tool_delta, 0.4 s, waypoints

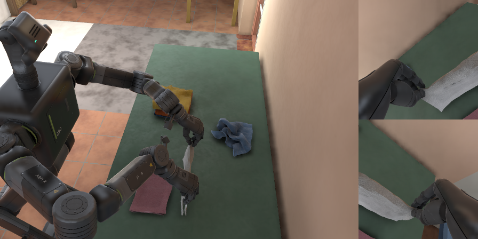R 44 927 619, 0 100 0, 99 0 -12, 0, tips 15 39 125, 22 53 126, 7 52 126, -12 47 122, -28 49 109. L 73 928 857, 0 100 0, -99 0 12, 0, tips 15 -39 124, 22 -53 126, 3 -50 125, -13 -46 122, -28 -49 109. Base. Camera 1878, 1 68 73, 100 -2 0

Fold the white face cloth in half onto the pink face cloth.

R499489500500500500500t507547470i497471484m498486492r500501500l500501500 L500511501499500500500t507456472i497526486m502511494r500499500l500500500 B500500500
